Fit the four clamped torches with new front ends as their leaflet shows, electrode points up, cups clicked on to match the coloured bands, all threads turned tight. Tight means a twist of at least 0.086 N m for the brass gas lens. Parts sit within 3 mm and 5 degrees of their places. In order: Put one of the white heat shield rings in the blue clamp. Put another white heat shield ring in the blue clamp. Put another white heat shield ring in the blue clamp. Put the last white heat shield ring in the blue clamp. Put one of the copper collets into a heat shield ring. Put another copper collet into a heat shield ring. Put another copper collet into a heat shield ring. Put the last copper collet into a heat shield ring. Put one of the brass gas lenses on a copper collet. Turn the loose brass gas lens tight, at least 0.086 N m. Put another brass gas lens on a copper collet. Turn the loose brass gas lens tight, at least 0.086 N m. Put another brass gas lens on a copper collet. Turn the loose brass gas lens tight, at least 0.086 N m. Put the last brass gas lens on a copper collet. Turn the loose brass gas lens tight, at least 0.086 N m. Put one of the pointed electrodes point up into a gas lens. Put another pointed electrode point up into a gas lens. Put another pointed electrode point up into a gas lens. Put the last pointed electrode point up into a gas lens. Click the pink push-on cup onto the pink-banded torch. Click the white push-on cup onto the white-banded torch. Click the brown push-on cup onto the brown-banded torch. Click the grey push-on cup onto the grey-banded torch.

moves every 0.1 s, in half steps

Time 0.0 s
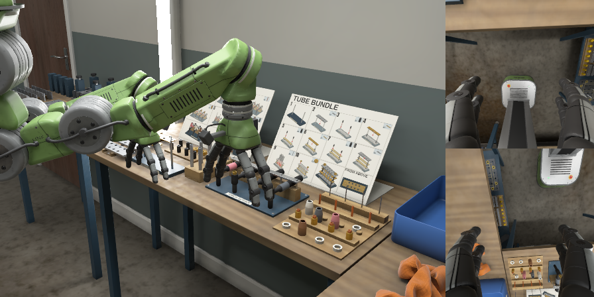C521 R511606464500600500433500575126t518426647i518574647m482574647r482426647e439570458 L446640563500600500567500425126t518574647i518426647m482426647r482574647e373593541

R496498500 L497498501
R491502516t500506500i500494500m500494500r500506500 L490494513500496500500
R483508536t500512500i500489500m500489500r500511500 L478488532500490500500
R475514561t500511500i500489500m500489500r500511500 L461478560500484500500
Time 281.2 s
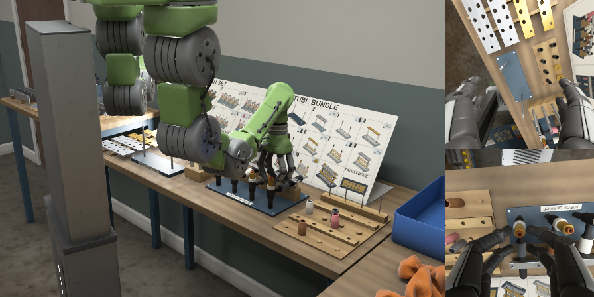C521 R543648565500600500424500565023t519480647i518519646m482519646r482481646e505604500 L439619666500600500592500540126t518574647i518426647m482426647r482574647e438583593

R483498506500374500500
R481500500500376500500
R480498498500376500500
R481498493500376500500
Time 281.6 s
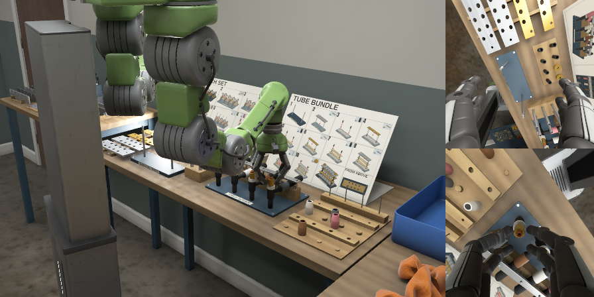C521 R539648566500600500402500482023t519480647i518519646m482519646r482481646e503602500 L439620666500600500592500540126t518574647i518426647m482426647r482574647e438583593

R482498487500374500500
R484500484502374501500
R488498481500374500500
R491498480500376500500
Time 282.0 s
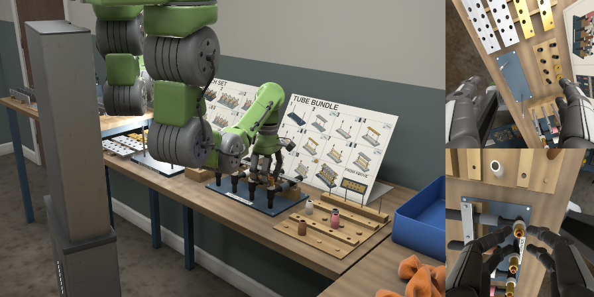C521 R536648564500600500452500412023t519480647i518519646m482519646r482481646e501600496 L439619666500600500592500540126t518574647i518426647m482426647r482574647e438583593

R496498479500374500500
R499500478500374500500
R503500479500374500500
R507498481500376500500
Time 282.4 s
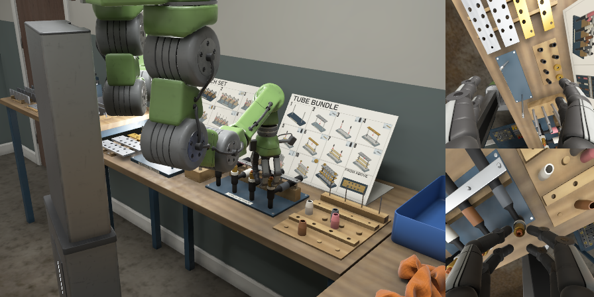C521 R536648561500600500528500404023t519480647i518519646m482519646r482481646e499597493 L439620666500600500592500540126t518574647i518426647m482426647r482574647e438583593

R511498481500376500500
R514500485500374500500
R516500489500374500500
R517498494500382500500t500504500i500498500m500498500r500502500
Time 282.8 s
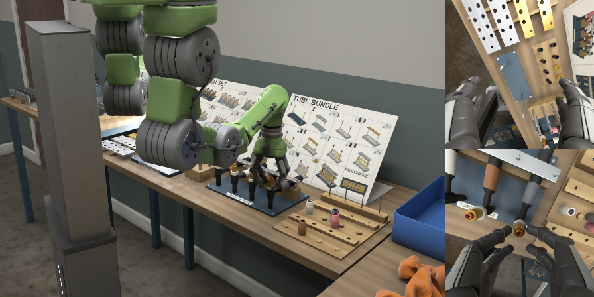C521 R539648557500600500596500471023t519480647i518519646m482519646r482481646e499593491 L439619666500600500592500540126t518574647i518426647m482426647r482574647e438583593

R512498495500424500500t500506499i500496500m500495500r500505500
R504498498500468500500t500505500i500496500
Rt500502500i500499500m500498500r500502500
Rt500506498i500493497m500493497r500507497
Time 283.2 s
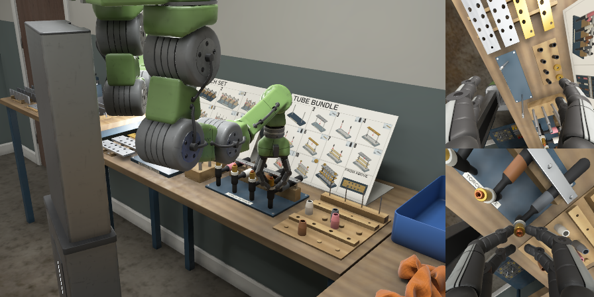C521 R540648557500600500600500505016t519485647i518517647m482515646r482485646e500591491 L439620666500600500592500540126t518574647i518426647m482426647r482574647e438583593

Rt500511495i500486494m500487494r500513494
Rt500511495i500484494m500486494r500514494
Rt500512495i500484494m500490496r500510496
hold
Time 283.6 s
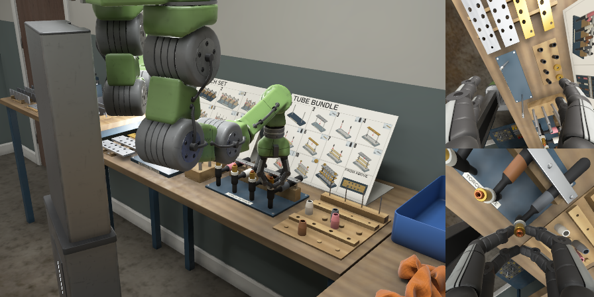C521 R540648557500600500600500505013t519486646i518515646m482506642r482494642e500591492 L439619666500600500592500540126t518574647i518426647m482426647r482574647e438583593

Rt500511496m500494498r500506498
Rt500510496i500486495m500495498r500505498
R499498497500508500500i500487495m500496498r500504498
R492498498500550500500t500509497i500489496m500497499r500503499
R486498501501596498500t500508497i500490496m500498499r500502499
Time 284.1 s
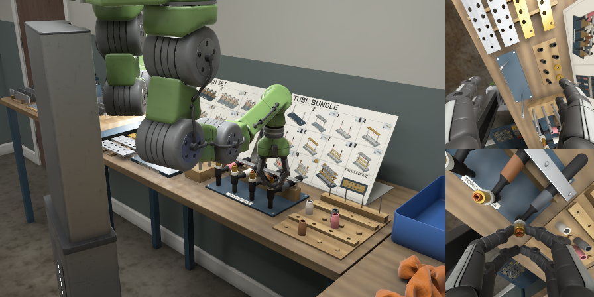C521 R540648557500600499600500492013t519486646i518515646m482506643r482494643e500592492 L439619666500600500592500540126t518574647i518426647m482426647r482574647e438583593

R482498503501620498500i500491497m500499500r500501500
R484498507502626501500t500507497i500492497m500500501r500500501
R487500511502626501500t500506498i500493498m500501501r500499501
R490500513500626500500i500494498m500501500r500499500
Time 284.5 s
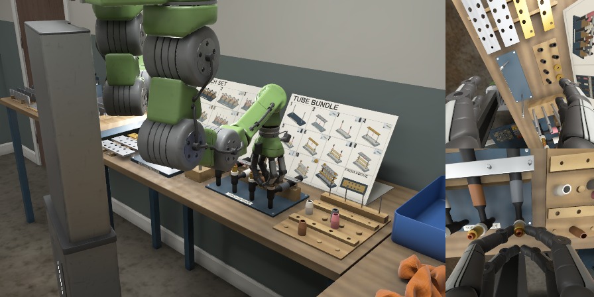C521 R536648559500600500559500419013t518486647i518515646m482508644r482493644e499596492 L439619666500600500592500540126t518574647i518426647m482426647r482574647e438583593

R494498515500626500500t500505498i500496498m500502500r500498500
R497498517500626500500t500504499i500497499m500503501r500497501
R502500515500626500500m500503501r500497501
R505500515500626500500t500506498i500494498m500499500r500501500
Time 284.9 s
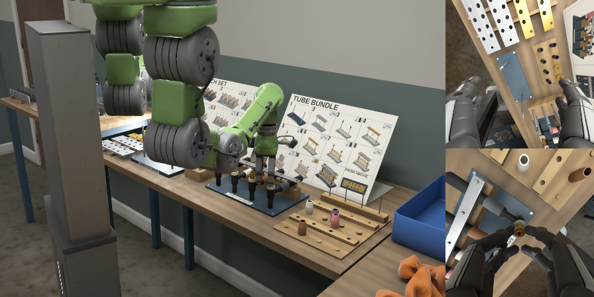C521 R535648563500600500485500401014t518485647i518515646m482510645r482490645e500599496 L439620666500600500592500540126t518574647i518426647m482426647r482574647e438583593

R509500512500626500500r500501500
R513500510500624500500t500505498m500499500
R515498506500626500500i500495499m500501500r500499500
R517498503500626500500t500504498i500496499m500502500r500498500
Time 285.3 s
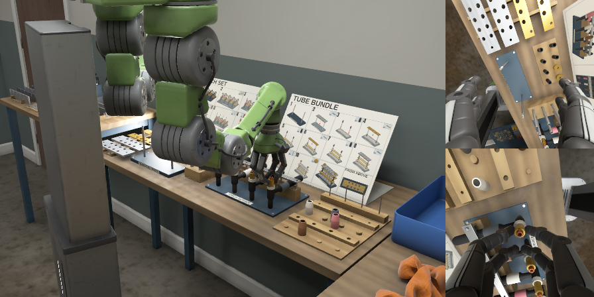C521 R538648566500600500409500459014t518486647i518515646m482509645r482491645e503602499 L439620666500600500592500540126t518574647i518426647m482426647r482574647e438583593

R517500499500626500500t500503499i500497500m500503501
R517498494501626498500t500504499i500496499m500501501
R517498491501626498500t501506498i500492497m500497499r500503499
R514500488500624500500t501507497i500491496m500495498r500504498
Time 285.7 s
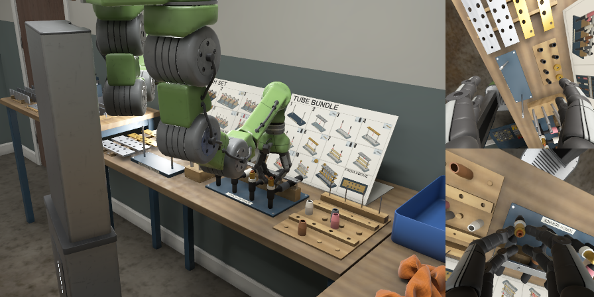C521 R542648566500600500411500546014t518486647i518516646m482510645r482490644e504605501 L439619666500600500592500540126t518574647i518426647m482426647r482574647e438583593

R512500484502624501500i499492497m500497498r500503499
R510500480502626501500t500505498i499494498m500501500r500500501
R505498480500626500500m500501500r500499501
R502498478500626500500t500506498i499492497m500499500r500501500
